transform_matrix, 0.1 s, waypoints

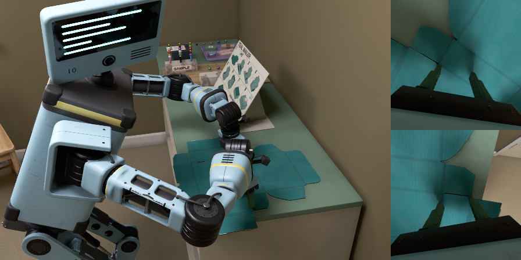R 524 -160 27, 14 5 -99, 34 -94 0, 58. L 548 61 28, 14 5 -99, 36 -93 0, 67. Base. Camera 233 -1115 918, 12 84 -53, 98 -17 -5
right matrix: 0.929 0.342 0.139 0.524 0.338 -0.940 0.048 -0.160 0.147 0.002 -0.989 0.027; gripper: 0.058
left matrix: 0.924 0.357 0.136 0.548 0.353 -0.934 0.051 0.061 0.145 0.001 -0.989 0.028; gripper: 0.067
base: 0.000 0.000 0.000

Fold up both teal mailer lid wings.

right matrix: 0.960 0.217 0.178 0.584 0.213 -0.976 0.042 -0.155 0.183 -0.002 -0.983 0.040; gripper: 0.082
left matrix: 0.957 0.227 0.179 0.600 0.227 -0.974 0.025 0.088 0.180 0.017 -0.984 0.042; gripper: 0.085
base: 0.000 0.000 0.001
